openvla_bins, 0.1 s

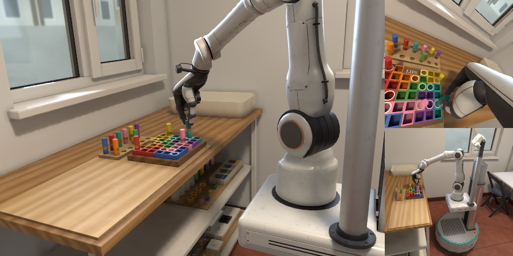R -19 -31 1277, 9 97 22, -56 -14 82, 5, tips 22 47 176, 23 82 178, 9 64 89, -14 61 80, -31 59 72. Base. Camera 426, -5 -96 -27

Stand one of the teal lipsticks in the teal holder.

128 128 128 128 128 128 0 128 128 128 128 128 128 128 128 128 128 128 128 128 128 128 128 128 128
